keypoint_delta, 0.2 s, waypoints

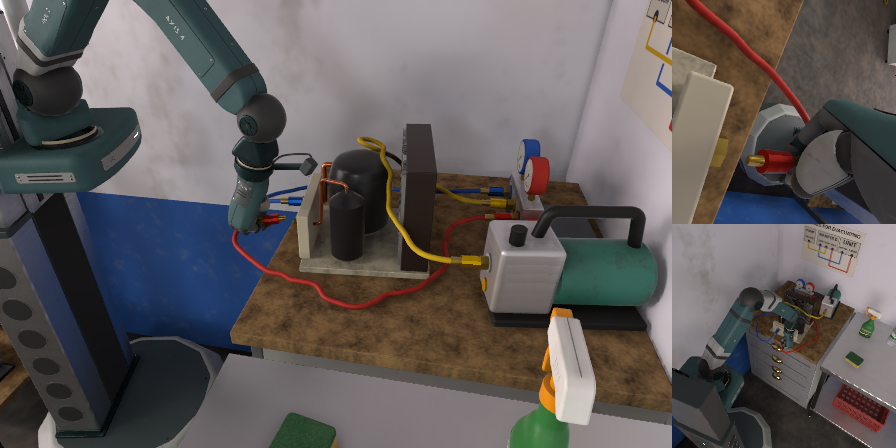R -150 472 746, 12 79 60, -59 55 -59, 0, tips 7 48 119, 19 37 119, 6 46 63. Base. Camera 735, -1 53 85, 100 2 0

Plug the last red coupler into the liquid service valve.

R507504496488497506486496507t512522489i504484489m500499500 B500500500
